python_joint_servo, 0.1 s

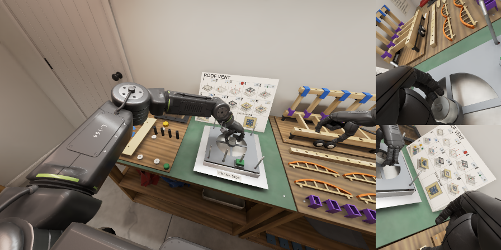R joints 105 73 -95 91 106 -64 -18, 541 -362 226, -1 0 -100, 81 58 0, 24, tips 13 14 105, 13 65 106, 5 37 62, -8 33 56, -18 32 50. L joints 96 12 -109 77 108 -38 -10, 557 -81 96, -3 0 -100, -38 93 1, 41, tips 13 -12 104, 20 -66 105, 5 -66 106, -8 -34 54, -18 -32 49. Torso joints 727. Base. Camera 135 20 543, 71 19 -68, 26 -97 0
right.servo_j([1.837, 1.267, -1.662, 1.597, 1.851, -1.116, -0.318])
right.gripper.move(0.024)
right.move_thumb(0.013, 0.014, 0.105)
right.move_index(0.013, 0.065, 0.106)
right.move_middle(0.005, 0.037, 0.062)
right.move_ring(-0.008, 0.033, 0.056)
right.move_little(-0.018, 0.032, 0.050)
left.servo_j([1.678, 0.218, -1.911, 1.339, 1.886, -0.655, -0.178])
left.gripper.move(0.041)
left.move_thumb(0.013, -0.012, 0.104)
left.move_index(0.020, -0.066, 0.105)
left.move_middle(0.005, -0.066, 0.106)
left.move_ring(-0.008, -0.034, 0.054)
left.move_little(-0.018, -0.032, 0.049)
torso.move(0.727)
base.move(0.000, 0.000, 0.000)

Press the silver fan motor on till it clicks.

right.move_thumb(0.013, 0.013, 0.105)
right.move_index(0.013, 0.064, 0.106)
right.move_ring(-0.009, 0.034, 0.055)
right.move_little(-0.018, 0.033, 0.050)
left.servo_j([1.680, 0.221, -1.910, 1.342, 1.886, -0.657, -0.177])
left.gripper.move(0.040)
left.move_thumb(0.013, -0.013, 0.104)
left.move_ring(-0.008, -0.034, 0.055)
left.move_little(-0.017, -0.033, 0.049)
